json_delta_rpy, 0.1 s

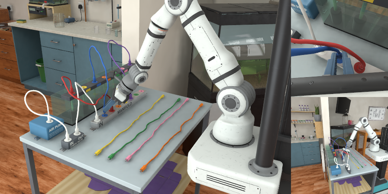R 673 39 69, 57 33 -75, 50 -86 0, 12. Camera -60 984 671, 44 -79 -42, -87 -50 2

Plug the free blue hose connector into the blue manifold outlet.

{"arm": {"position": {"x": 0.3, "y": -0.4, "z": -2.4}, "grip": 0.00}}
